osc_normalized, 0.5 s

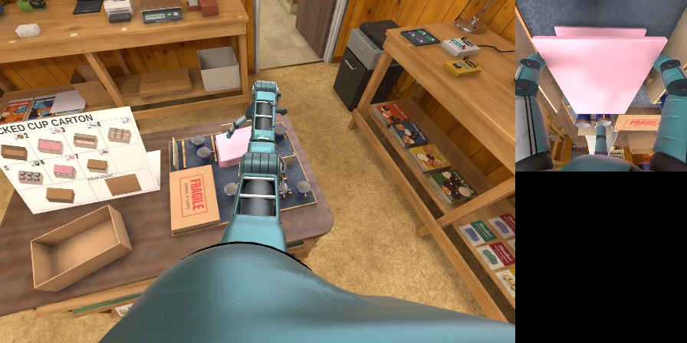R 678 -130 86, -1 26 -97, -88 46 13, 148, tips 0 -88 151, 73 42 151, -79 45 149. Base. Camera 98 -16 730, 54 -12 -83, -23 -97 0

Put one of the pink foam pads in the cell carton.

[-0.012, 0.015, 0.171, -0.004, -0.014, -0.001, -0.94, 0.000, 0.000, 0.000, 0.000, 0.000, 0.000, 0.000, 0.000, 0.000, 0.000, 0.000, 0.000]
